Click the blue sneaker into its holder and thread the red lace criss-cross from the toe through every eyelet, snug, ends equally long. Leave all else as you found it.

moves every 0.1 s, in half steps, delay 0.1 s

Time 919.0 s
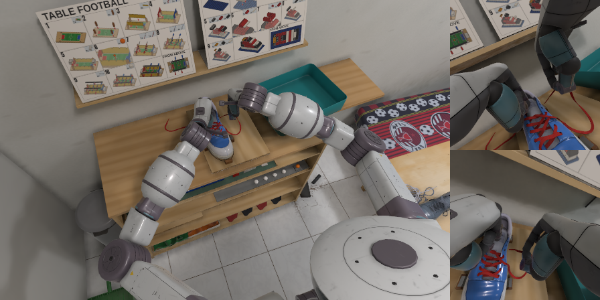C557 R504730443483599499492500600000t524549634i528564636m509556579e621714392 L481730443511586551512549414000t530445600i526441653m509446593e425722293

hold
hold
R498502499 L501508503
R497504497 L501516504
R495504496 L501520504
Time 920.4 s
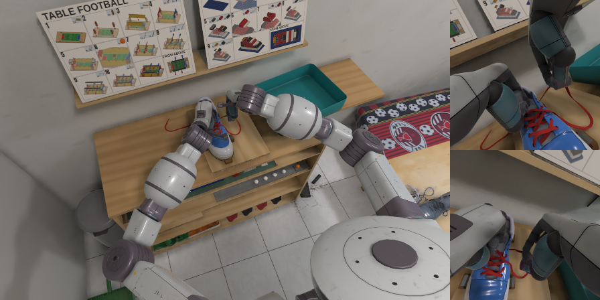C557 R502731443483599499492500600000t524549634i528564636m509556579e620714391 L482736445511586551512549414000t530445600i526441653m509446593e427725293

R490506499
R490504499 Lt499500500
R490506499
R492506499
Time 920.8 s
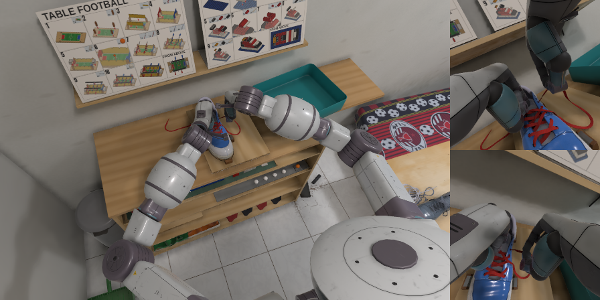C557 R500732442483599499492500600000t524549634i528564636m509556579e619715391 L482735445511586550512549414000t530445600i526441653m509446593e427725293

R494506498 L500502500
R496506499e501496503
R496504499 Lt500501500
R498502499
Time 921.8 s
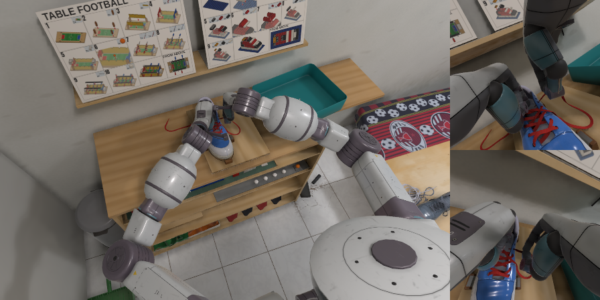C557 R499734442483599499492500600000t524549634i528564636m509556579e618715391 L482736445511586550512549414000t529445600i526441653m509446593e427725293

R496506501496502518500 Lt501500500
R499510502494502523500
R499508502492502527500
R502514501492504529500
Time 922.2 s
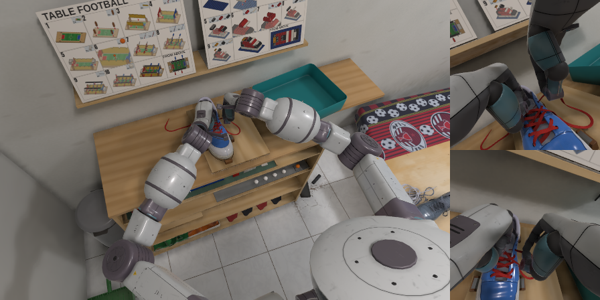C557 R498734442473596496493502600000t524549634i528564636m509556579e621719390 L482736445511586550512549414000t530446600i526441653m509446593e427725293

R501514503493504531500
R501514503493504531500e535538481 Lt500500499
R499512502492502529500
R499510504492502527500 Lt499499499
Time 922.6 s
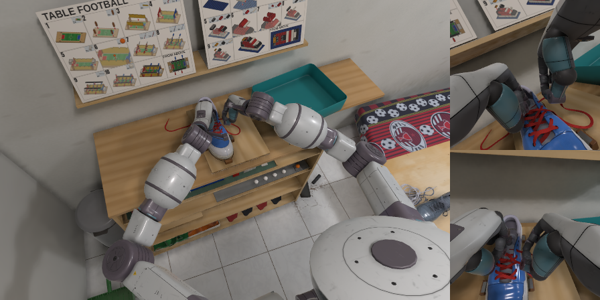C557 R497737442453588492495506600000t524549634i528564636m509556579e628728386 L482736445512586550512549414000t530445600i526441653m509446593e427725293

R497514503492504527500
R495510502494504521500
R496506501496502516500
R494504500498500512500
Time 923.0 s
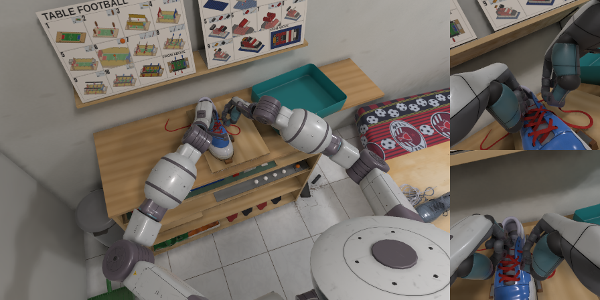C557 R496739442438578489496510599000t524549634i528564636m509556579e632735382 L482736445511586550512549414000t529445599i526441653m509446593e427725293

R496506501498500512500
hold
hold
hold
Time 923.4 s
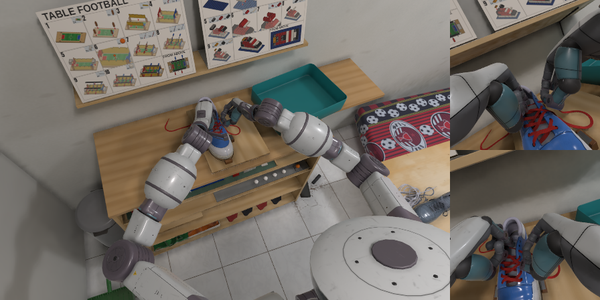C557 R495740442432573488495512599000t524549634i528564636m509556579e633738380 L482736445511586550512549414000t529445599i526441653m509446593e427725293

hold
Lt500501500
hold
L500496500
L501490498
L501486498
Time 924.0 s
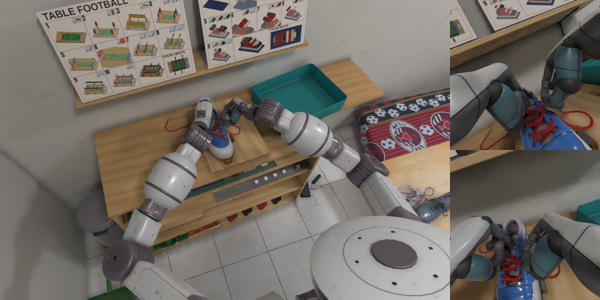C557 R495739442432573488495511599000t524549634i528564636m509556579e633738380 L482735445511586550512549414000t529445600i526441653m509446593e427725293

L501486496e494488500
L501486496
L501486496
L501478496t500499500
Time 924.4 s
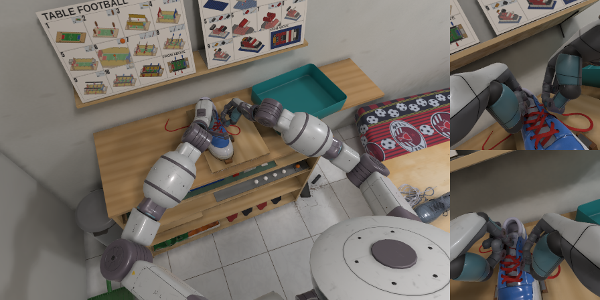C557 R495739442432573488495511599000t524549634i528564636m509556579e633738380 L482733444511586551512549414000t529446600i526441653m509446593e426723293

L500466494
L492458487
L484458479
L462470469
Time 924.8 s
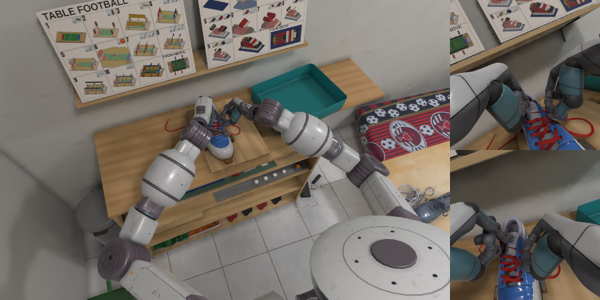C557 R495739442432573488495511599000t524549634i528564636m509556579e633738380 L482726442511585551512550414000t529445600i526441653m509446593e425721293

L445484459e464480447
L450500455511490493500e473516433
R498500499 L471512456524478485500e496564433
L495526460532470482500e519596441
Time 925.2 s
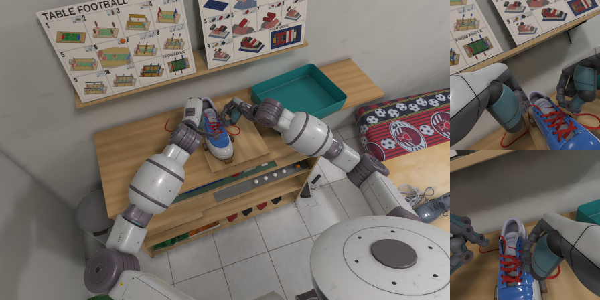C557 R495739442432573488495511599000t524549634i528564636m509556579e633738380 L472722435511584553515552416000t529445600i526441653m509446593e419719283

L508526467537466479500e541616451
L515526469539466480500
L518530468539464480500
L518530468542462479500
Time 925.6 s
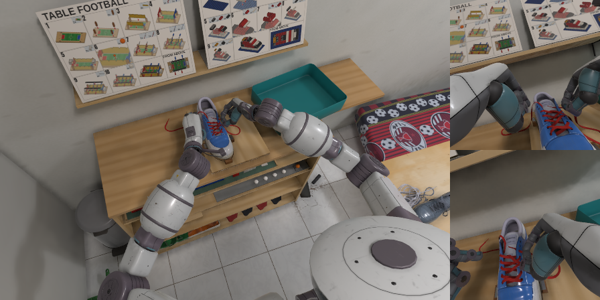C557 R495740442432573488495511599000t524549634i528564636m509556579e633738380 L472726428508567574540566436000t529445600i526441653m509446593e426741273

L518532466544460478500
L515526471536466481500e621618476
L510516484520480490500
hold
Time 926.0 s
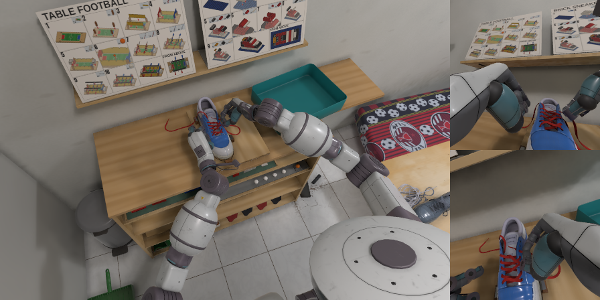C557 R495739442432573488495511599000t524549634i528564636m509556579e633738380 L474731421496544590563571468000t529445600i526441653m509446593e449769266

hold
hold
L500500500
hold
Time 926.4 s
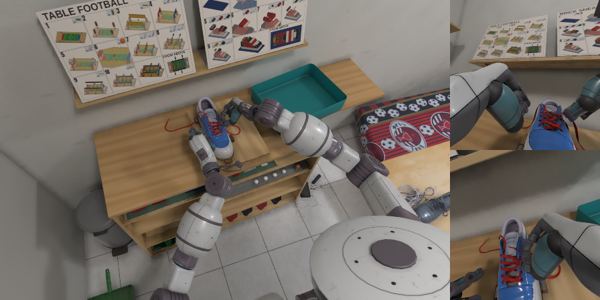C557 R494739442432573488495511599000t524549634i528564636m509556579e633738380 L474731421493541591565571473000t529445600i526441653m509446593e453771266

Rt501507495i501494495m500499503
Rt500499498i500503498m500498508
Rt500493500i499510500m499500510
Rt500492500i499510500m499501509
Ri499508501
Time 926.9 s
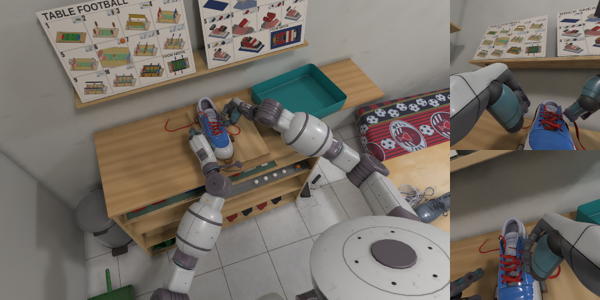C557 R495739442432573488495511599000t524548633i528568634m509554586e633738380 L474731421493541591565571473000t529445600i526441653m509446593e453772266

hold
Ri500501500m500500502
hold
Rm500499501
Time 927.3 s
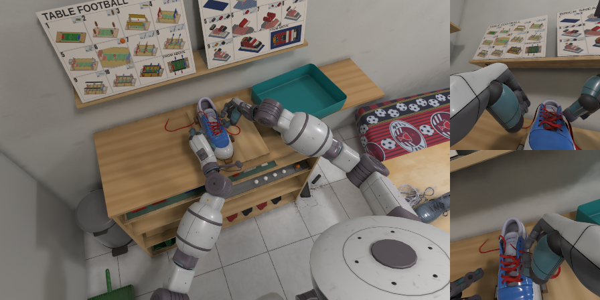C557 R495739442432573488495511599004t524541633i527575635m508556591e633738380 L474731421493541591565571473000t529445600i526441653m509446593e453772266

Rm500499501
hold
hold
hold
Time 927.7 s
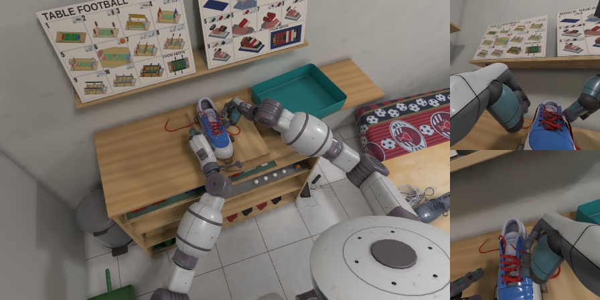C557 R495739442432573488495511599003t524541633i527575635m508554593e633738380 L474731421493541591565571473000t529445600i526441653m509446593e453772266

hold
R506490500
R511478500t500501500i500499500
R509474499505498491500t500502499i500498499
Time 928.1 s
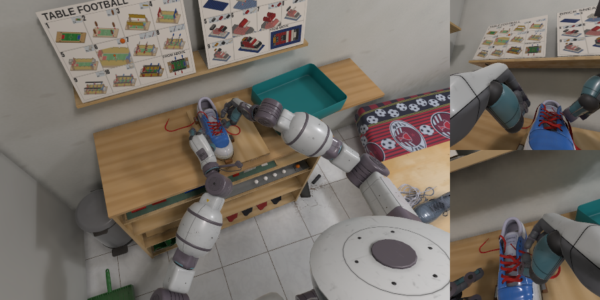C557 R495739442432573488495511599003t524541633i527575635m508554593e633738380 L474731421493541591565571473000t529445600i526441653m509446593e453772266

R502478501512494479500t500501500i500499500
R493482502515490469500t500502499i500498499e479448529
R489484502517488466500t501504499i501496499m500500496e471442532
R489484502519486464500t500500501i500500501m501500500e466444528
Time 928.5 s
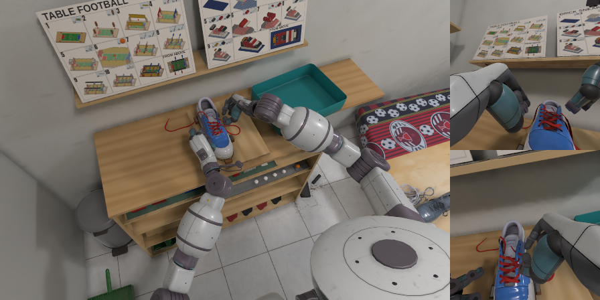C557 R496735442442581491492505600001t524542633i527574635m508554593e631731384 L474731421493541591565571473000t529445600i526441653m509446593e453771266

R489486500520486462500t500499501m500500501e463448525
R487486500520486462500i499502501e461446524
R487488500520488462500
R487486502520488462500
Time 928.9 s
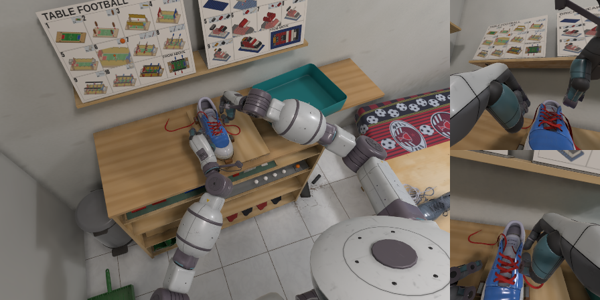C557 R495732443466594499482495598001t524543633i527574636m508554593e624720389 L474731421493541591565571473000t529445600i526441653m509446593e453772266

R487488500519488464500
R492492499513492477500
R498496499505496491500
hold
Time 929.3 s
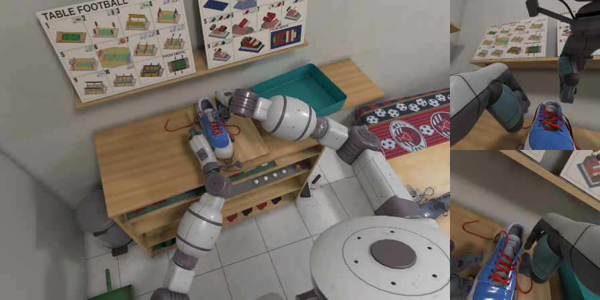C557 R493730443488599509472488595001t524543633i527574635m508554593e616712392 L474731421493541591565571473000t529445600i526441653m509446593e453772266

hold
R487504500499518497500t500499500i500501500
R475506499500536494500
R467508497501542492500e416484497
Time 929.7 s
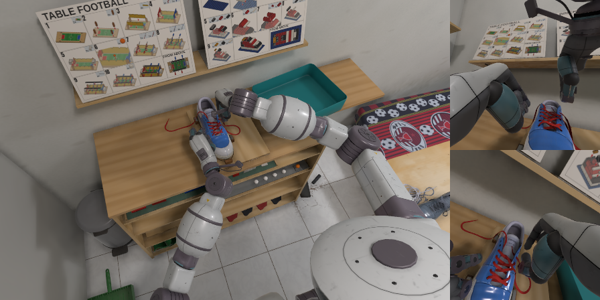C557 R493730444490599509476488596001t524543633i527574635m508554593e614711392 L475731421493541591565571473000t529445600i526441653m509446593e453772266

R470508500501542492500e417478496
R476510502501536492500e429486491
R482512502500526494500
R489516502501514496500
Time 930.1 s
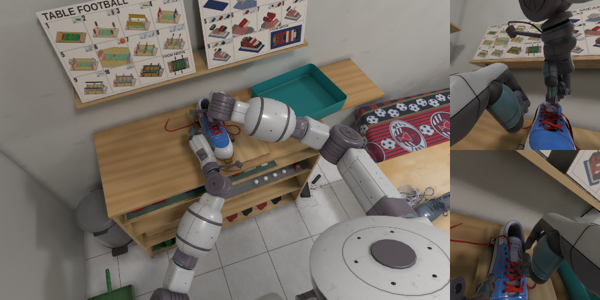C557 R487732444498599511504489599002t524542633i527575635m508554593e598709391 L474731421493541591565571473000t529445600i526441653m509446593e453772266

R494520504501506498500
R499520504
R499514504
R499510502
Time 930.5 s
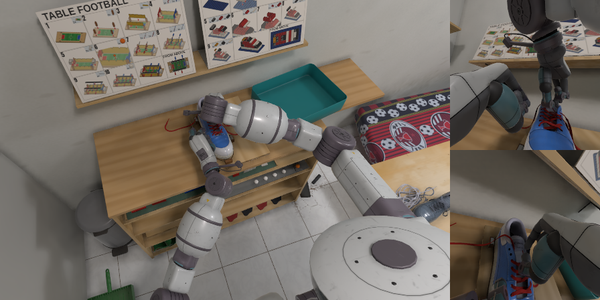C557 R486736444500599511510489599002t524542633i527575635m508554593e594710390 L474731421493541591565571473000t529445600i526441653m509446593e453772266

R499510502
hold
hold
hold
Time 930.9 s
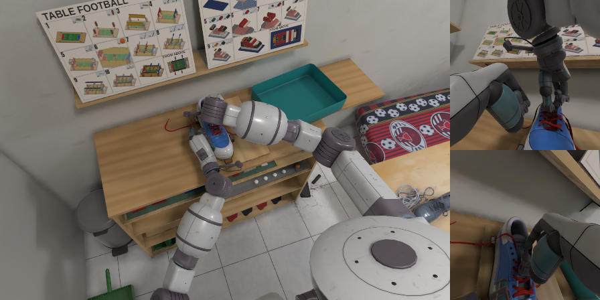C557 R486738445500599511510489599002t524542633i527575635m508554593e594711390 L474731421493541591565571473000t529445600i526441653m509446593e453772266

Rt500502500i500498500
Rt500505500i501495500
hold
Rt500504500i501495500
Rt500503500i500495500
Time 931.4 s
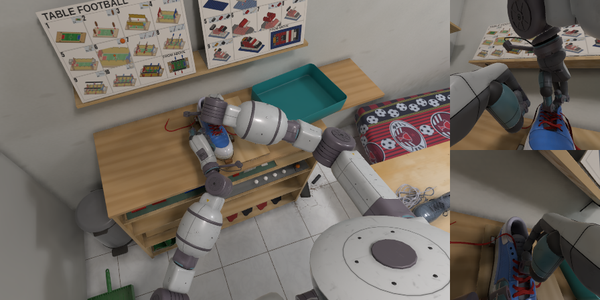C557 R486737445500599511510489599000t524546633i528570636m508554593e594711390 L474731421493541591565571473000t529445600i526441653m509446593e453772266

Rt500503500i500495500
Rt500504500
Rt500504500i501495499
Rt500504500
Rt500505500
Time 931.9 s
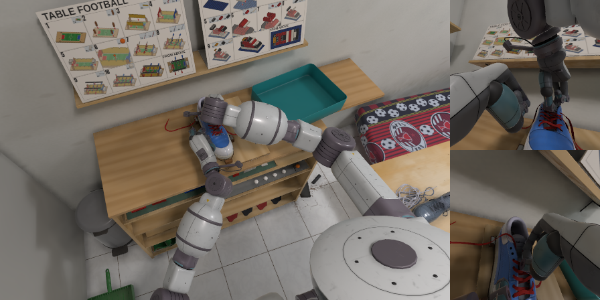C557 R486737445500599511510489599000t524550634i528566636m508554593e594711390 L474731421493541591565571473000t529445600i526441653m509446593e453772266

Rt500502499i500498498
Rt500504497i500495496m500500498
Rt500506496i501493495m500499496
Rt501508496i502491495
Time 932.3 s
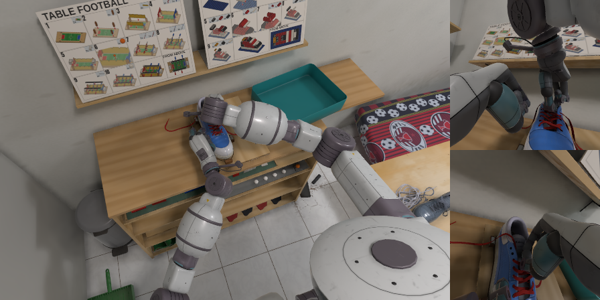C557 R486737445500599511510489599000t524550634i528566636m508554592e594711390 L474731421493541591565571473000t529445600i526441653m509446593e453772266

Rt501509495i502490494m500500496
R498498499m500500496
R497494497m500500496
R496488494m500500496
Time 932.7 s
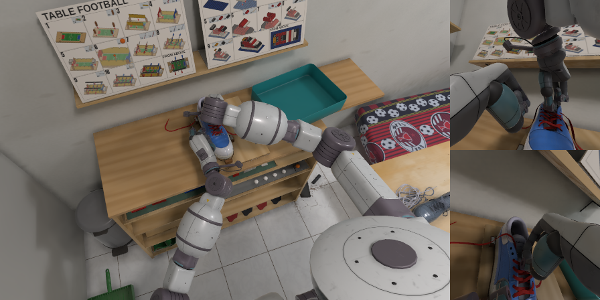C557 R486737445500599511510489599000t524550634i528565636m508554587e594711390 L474731421493541591565571473000t529445600i526441653m509446593e453772266

R496486492m500500496
R496486492m500500496
R496488492m500500496
R496490494m500501497
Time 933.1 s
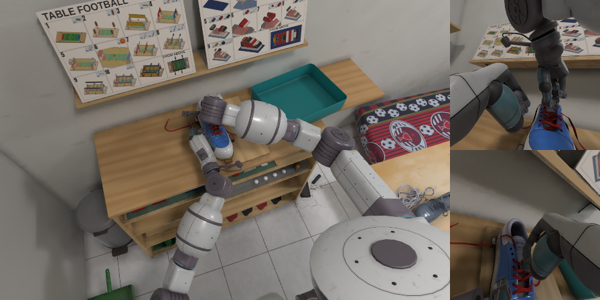C557 R485735443500599511510489599000t524550634i528565636m508554582e593710390 L474731421493541591565571473000t529445600i526441653m509446593e453772266

hold
Rm500502499
hold
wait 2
R500498500499498502500 L499498497501502498500
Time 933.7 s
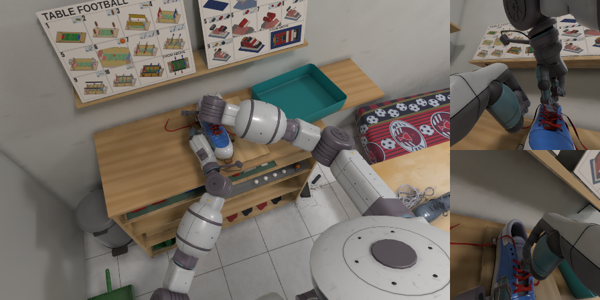C557 R485734443500599511510489599000t524550634i528565636m508556579e592709390 L474731421493541591565571473000t529445600i526441653m509446593e453772266

R498494495500486506500t501510495i502489494 L488482487494508494500
R497490490500472511500e546508508 L475466476490516488500
R498486489499466515500e557510508 L469454468486520485500
R498484489496466518500e557514506 L470458466485520484500
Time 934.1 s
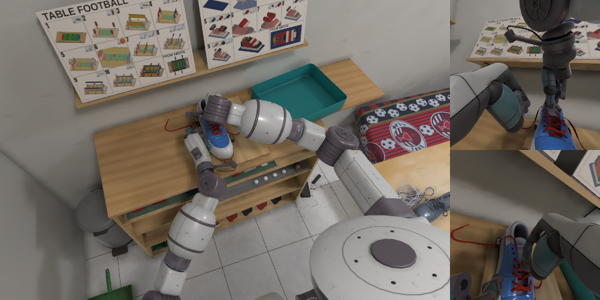C557 R484732441494599511498489599000t524550634i528565637m508556579e597710391 L471727418503545589567566465000t529445600i526441653m509446593e446767264

R498482489493468521500e552514504 L467456467484520486500
R499482491488470521500 L467458469485520484500
R505474493489474524500 L468456470486520485500
R515468495493478525500 L471458468486522485500e428408459
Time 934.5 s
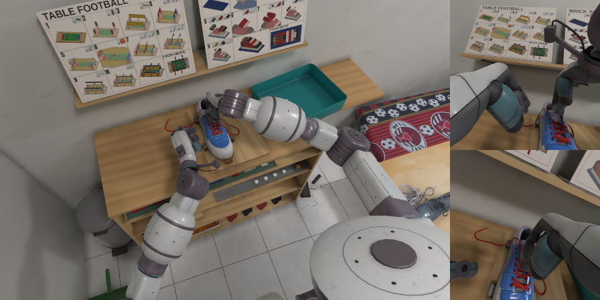C557 R482728439479598502477493597000t524550634i528565637m508556579e607713391 L466718411520553582567554449000t529445600i526441653m509446593e430752257

R526462499497480526500 L469458468484522486500e428400457
R532458501501482528500 L470458470486520486500e440406459
R531460503503484529500 L481474481491512490500
R526458503503486529500 L492490493
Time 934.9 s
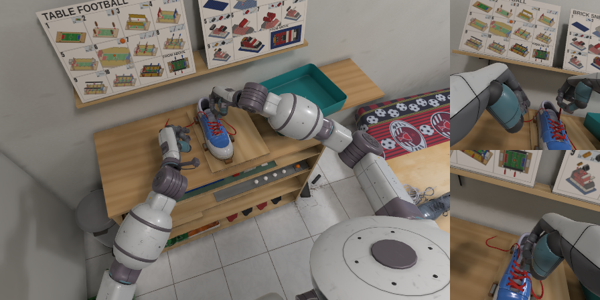C557 R487720438461592498465488593000t524550634i528565637m508556579e620717391 L461710404537558573563542435000t529445600i526441653m509446593e416734249

R519462500495488532500
R511462498488492534500
R506464496485494535500
R504462495485494537500
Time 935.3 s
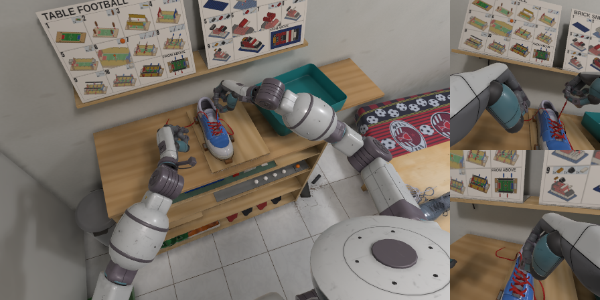C557 R489711438442581491462483591000t524550634i528565637m508556579e630722388 L461709404538558572563541434000t529445600i526441653m509446593e415731248

R504464495485492537500e522530485
R504464495485492535500
R504464495487494531500
R500466494487496529500
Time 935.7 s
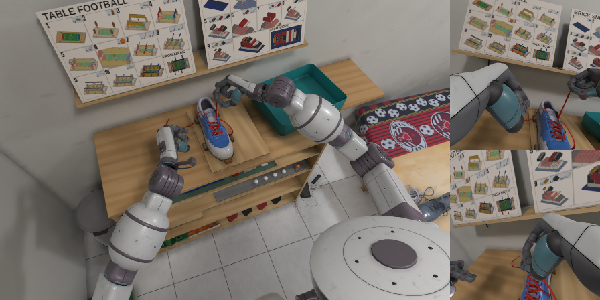C557 R489702436425562480462483591000t524550634i528565637m508556579e634728385 L461709404538558572563541434000t529445600i526441653m509446593e415731248

R500466494488496528500
R500464494489494526500
R500464494489494524500
R500468494489496524500
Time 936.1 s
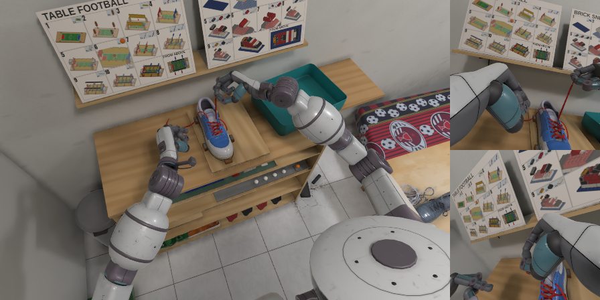C557 R489694434415545472462483591000t524550634i528565637m508556579e635733382 L461709404538558572563541434000t529445600i526441653m509446593e415731248

R501480496492498516500
hold
hold
hold
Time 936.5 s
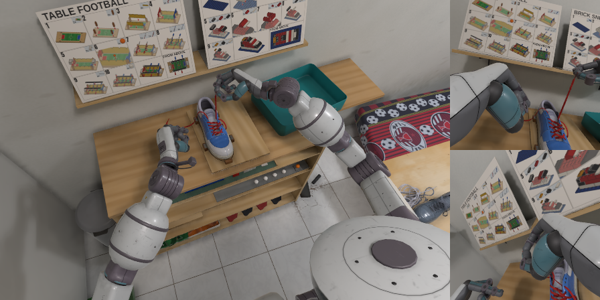C557 R489690434412536470462484591000t524550634i528565637m508556579e634736381 L461709404538558572563541434000t529445600i526441653m509446593e415731248

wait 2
R499474496499500502500
R500448489498498506500
R500432487497498508500e493476514
R500436487498498506500
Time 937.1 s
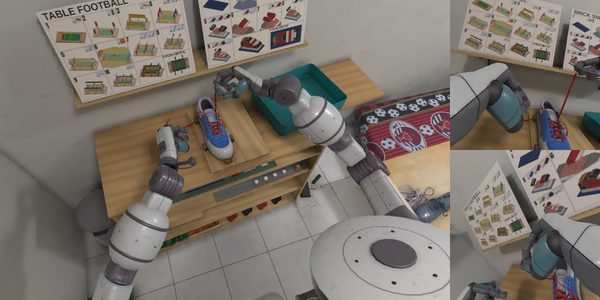C557 R489685433411534469462484591000t524550634i528565637m508556579e633735382 L461709404538558572563541434000t529445600i526441653m509446593e415731248

R500436487498500506500
R500436487497500508500
R500438489497498508500
R501442490498498506500
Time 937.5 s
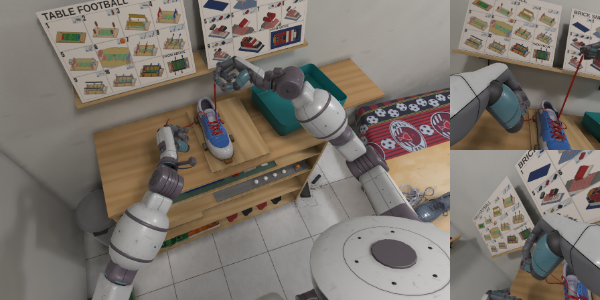C557 R489671430410529468462483591000t524550634i528565637m508556579e631731384 L461709404538558572563541434000t529445600i526441653m509446593e415731248

R503456492
R500470494499500502500
R499478496
R499482497
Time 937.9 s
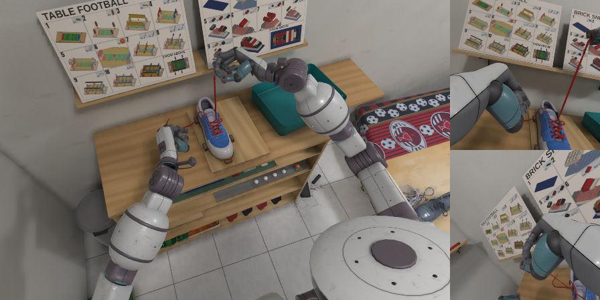C557 R489661428409526467462483591000t524550634i528565637m508556579e628727386 L461709404538558572563541434000t529445600i526441653m509446593e415731248

R501480498
R499480496
R499480496
R501482496
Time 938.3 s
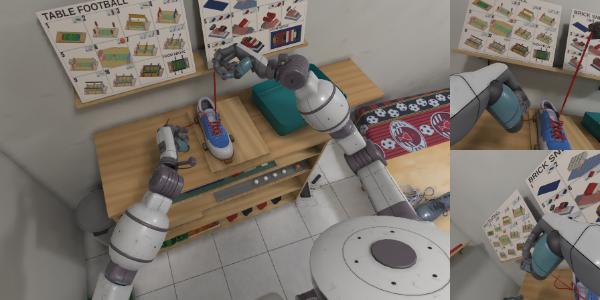C557 R489657428409526467462483591000t524550634i528565637m508556579e627725387 L461709404538558572563541434000t529445600i526441653m509446593e415731248

R501490498
hold
hold
hold
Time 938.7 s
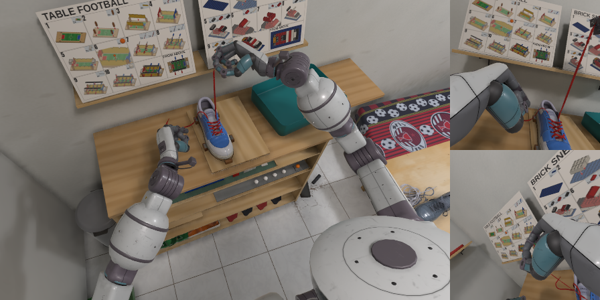C557 R489655427409526467462483591000t524550634i528565637m508556579e627724388 L461709404538558572563541434000t529445600i526441653m509446593e415731248

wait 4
R500496500499500502500
R501492498499500504500
R501490498499500504500
R501490498499498504500
hold
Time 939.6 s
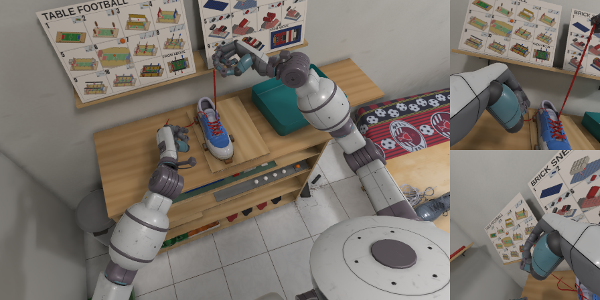C557 R489653427409524467462483591000t524550634i528565637m508556579e626724388 L461709404538558572563541434000t529445600i526441653m509446593e414731248

R500498500
hold
hold
hold
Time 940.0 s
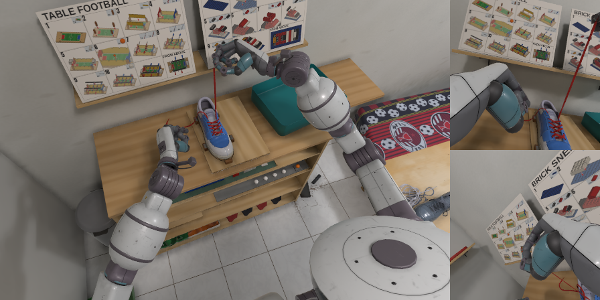C557 R489652427409523466462483591000t524550634i528565637m508556579e626724388 L461709404538558572563541434000t529445600i526441653m509446593e414731248

hold
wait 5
R500498500
R500494500
R501492498
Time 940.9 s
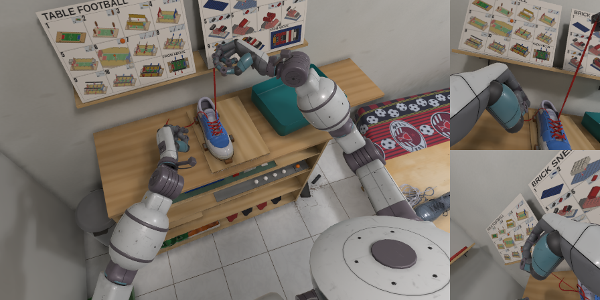C557 R489652427409523466462483591000t524550634i528565637m508556579e626724388 L461709404538558572563541434000t529445600i526441653m509446593e414731248

R501492498
hold
hold
hold
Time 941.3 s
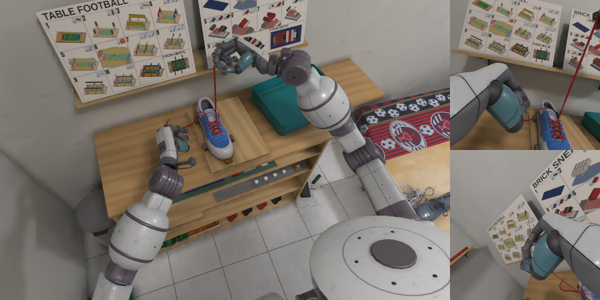C557 R489651426409523466462483591000t524550634i528565637m508556579e626723388 L461709404538558572563541434000t529445600i526441653m509446593e415731248

Lt500500502i499497501
Lt499501519i497480505
Lt496521545i496458505
Lt492555550i496447501
Lt494562533i499452496
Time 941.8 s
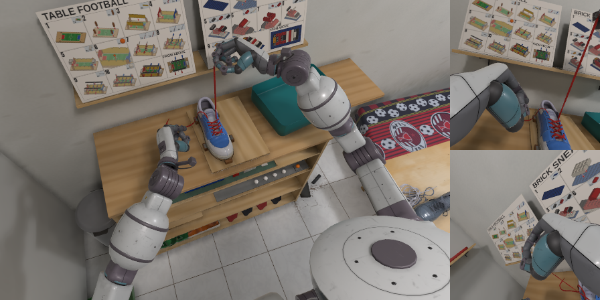C557 R489651426409523466462483591000t524550634i528565637m508556579e626723388 L461709404538558572563541434000t528447620i523422658m509446593e415731248

Lt497546510i500468494
Lt499523498
hold
hold
